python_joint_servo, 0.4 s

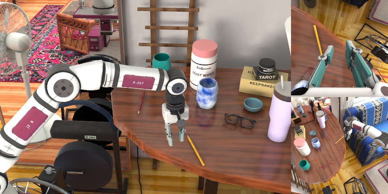R joints 56 42 -21 64 15 74 -91, 597 -591 119, 1 -3 -100, -28 96 -3, 30. Torso joints 275. Camera -397 -597 1058, 79 9 -61, 9 -100 -2
arm.servo_j([0.976, 0.742, -0.362, 1.119, 0.256, 1.290, -1.597])
arm.gripper.move(0.030)
torso.move(0.275)

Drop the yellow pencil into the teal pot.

arm.servo_j([0.982, 0.998, -0.314, 0.759, 0.271, 1.358, -1.556])
